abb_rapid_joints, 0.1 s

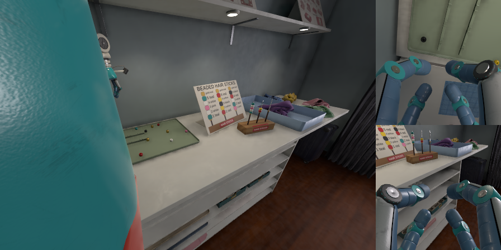R joints 4 29 -72 109 -87 -41 -124, 318 -29 147, 85 53 0, 38 -61 -70, 30, tips 0 -22 123, 22 0 123, 0 21 123, -22 0 123. L joints -40 75 42 71 -98 90 -75, 130 786 246, 1 0 -100, 81 -58 1, 26, tips 0 20 123, 20 0 123, 0 -20 123, -20 0 123. Torso joints 564. Base. Head 58 28. Camera 122 78 406, 47 75 -47, 85 -53 0
T_ROB_R: MoveAbsJ [3.7,29.1,-71.5,108.6,-86.8,-41.2,-123.6], vmax, fine, tool0;
T_ROB_R: g_MoveTo 29.5;
T_ROB_R: Set_thumb [0.0,-21.7,123.1];
T_ROB_R: Set_index [21.5,0.0,123.0];
T_ROB_R: Set_middle [0.0,21.2,123.2];
T_ROB_R: Set_ring [-21.5,0.0,123.0];
T_ROB_L: MoveAbsJ [-40.1,74.5,41.8,71.1,-98.4,90.0,-75.2], vmax, fine, tool0;
T_ROB_L: g_MoveTo 26.3;
T_ROB_L: Set_thumb [0.0,19.8,122.9];
T_ROB_L: Set_index [20.0,0.0,122.8];
T_ROB_L: Set_middle [0.0,-19.9,123.3];
T_ROB_L: Set_ring [-19.8,0.0,122.9];
Set_torso [563.8];
Set_base [0.0,0.0,0.0];
Set_head [58.1,28.0];

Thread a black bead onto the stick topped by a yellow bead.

T_ROB_R: MoveAbsJ [3.7,29.1,-71.6,108.6,-86.8,-41.3,-123.7], vmax, fine, tool0;
T_ROB_R: g_MoveTo 29.4;
T_ROB_R: Set_thumb [0.0,-21.8,122.8];
T_ROB_R: Set_index [21.3,0.0,123.2];
T_ROB_R: Set_middle [0.0,21.5,123.3];
T_ROB_R: Set_ring [-21.3,0.0,123.2];
T_ROB_L: MoveAbsJ [-39.9,74.0,41.1,71.1,-98.9,89.0,-76.0], vmax, fine, tool0;
T_ROB_L: g_MoveTo 26.4;
T_ROB_L: Set_thumb [0.0,19.9,122.9];
T_ROB_L: Set_index [20.1,0.0,122.7];
T_ROB_L: Set_middle [0.0,-20.3,123.5];
T_ROB_L: Set_ring [-19.3,0.0,123.1];
Set_base [0.2,0.0,0.0];
